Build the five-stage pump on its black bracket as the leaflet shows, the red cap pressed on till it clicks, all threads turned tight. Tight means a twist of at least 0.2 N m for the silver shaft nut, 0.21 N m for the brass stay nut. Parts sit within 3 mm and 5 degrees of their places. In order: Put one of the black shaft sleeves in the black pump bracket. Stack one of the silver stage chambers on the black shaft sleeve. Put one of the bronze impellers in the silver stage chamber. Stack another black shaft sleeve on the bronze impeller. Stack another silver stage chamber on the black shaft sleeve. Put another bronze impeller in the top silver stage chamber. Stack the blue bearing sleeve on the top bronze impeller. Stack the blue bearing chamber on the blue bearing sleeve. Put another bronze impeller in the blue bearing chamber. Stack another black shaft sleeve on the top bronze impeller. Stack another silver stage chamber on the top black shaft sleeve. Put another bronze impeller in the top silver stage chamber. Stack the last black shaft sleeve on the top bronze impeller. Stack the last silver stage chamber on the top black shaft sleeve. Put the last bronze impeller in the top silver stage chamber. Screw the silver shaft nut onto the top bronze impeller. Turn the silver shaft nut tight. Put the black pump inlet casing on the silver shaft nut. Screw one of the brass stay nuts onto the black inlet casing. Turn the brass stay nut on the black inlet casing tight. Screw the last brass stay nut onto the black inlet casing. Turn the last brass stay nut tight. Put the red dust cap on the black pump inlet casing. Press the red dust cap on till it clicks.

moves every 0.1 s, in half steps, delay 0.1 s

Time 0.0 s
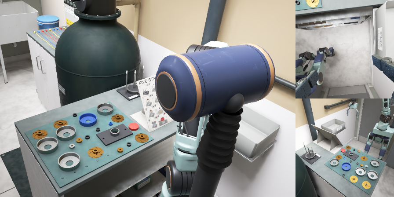C533 R592666483500600501566499575138e544574412

hold
R495492508502502502500
R489478517506504504500
R477480534509508511500
R465492555515514517500
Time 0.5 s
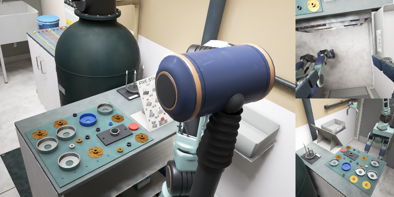C533 R589663487496600505568499573138e544574413

R460502567518516520500
R460504567521516518500
R460504565523518518500
R460506565524518520500
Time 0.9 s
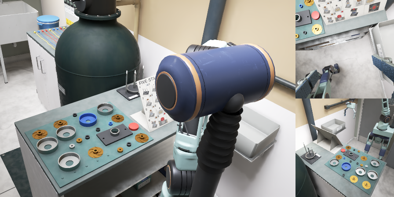C533 R580664502484597520577500564138e545575416

R460510567525516518500
R460510569525516516500
R463516559521514514500
R475522538513510507500
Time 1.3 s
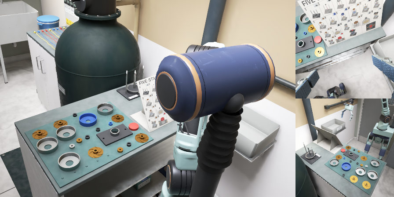C533 R572666516476589538584500554138e545576418

R488520519
hold
R500500500502500502500
hold
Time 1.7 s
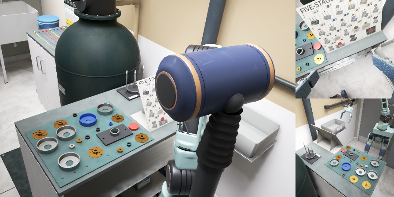C533 R570669518475588541585500552138e545576419

R500500500
hold
R492492499500498500500
R480476496498494498500
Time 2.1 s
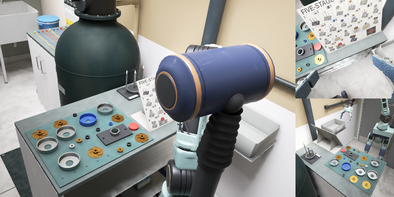C533 R569668518474588541585500553138e545576419

R459490490496488498500
R433524484496480498500
R417550481496474496500
R415556481494472496460
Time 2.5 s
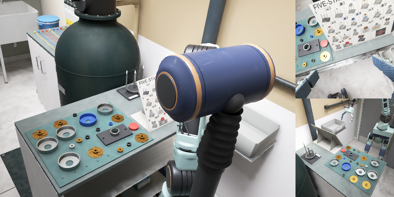C533 R558670516472589536578500562138e543575417

R415558481494472496460
R417562481494472496460
R419560481496472496460
R417560481496472496460
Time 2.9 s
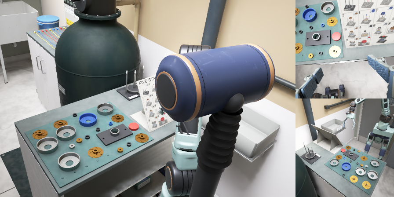C533 R538685511468591525561499579107e538577420

R419562479495472494460
R421562481497472494460
R421564481496472496464
R421562481496472496500
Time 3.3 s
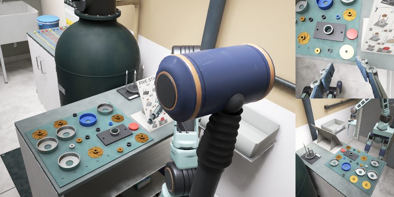C533 R520699507468594515542500591048e533580427

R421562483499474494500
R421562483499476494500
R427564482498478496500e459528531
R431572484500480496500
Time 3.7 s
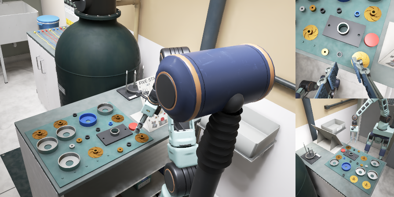C533 R502713503470595507524500597041e525586434

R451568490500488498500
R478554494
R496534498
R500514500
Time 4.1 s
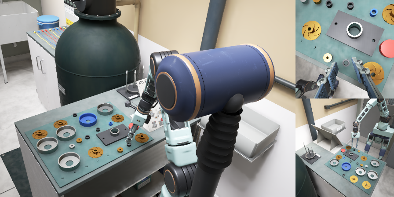C533 R496726501471596506519500598041e521592440

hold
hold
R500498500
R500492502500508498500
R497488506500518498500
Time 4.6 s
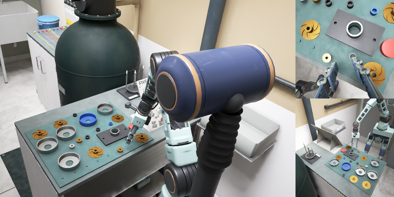C533 R496726501471596506519500598042e521592440

R495490510500524498500
R497496512498528498500
R495498512498530498500
R495500512500532496500
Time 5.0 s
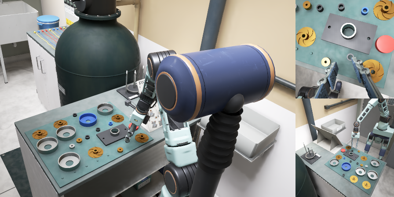C533 R495724503474596510535500594042e518591438

R495500510500532496500
R497500510498532498500
R497502512498532498500
R495502512498530498500
